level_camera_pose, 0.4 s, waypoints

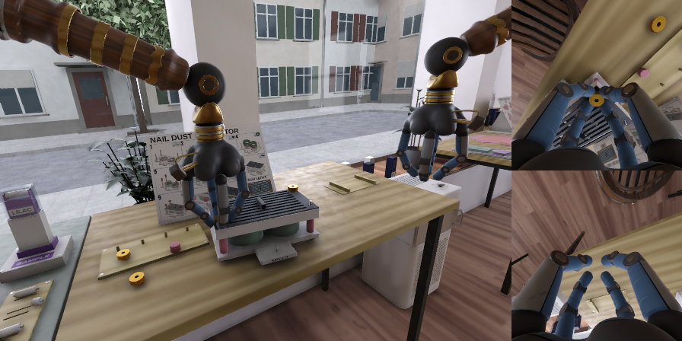R 444 232 617, 0 100 0, -77 0 64, 30, tips 0 -25 178, 25 0 179, 0 25 178, -25 0 179. L -97 266 491, 0 100 0, -93 0 -36, 22, tips 0 20 179, 21 2 178, 0 -21 178, -21 -1 178. Base. Camera 378, -2 31 95, 100 6 0
R611558404500600500423500564030t500500500i500500500m500500500r500500500 L476567373500600500407500464022t500500500i500500500m500500500r500500500 B500500500

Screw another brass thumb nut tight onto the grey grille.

R611558404500600500423500564031 L476567372500600500410500543007t500489494i485504492m501515492r515500492
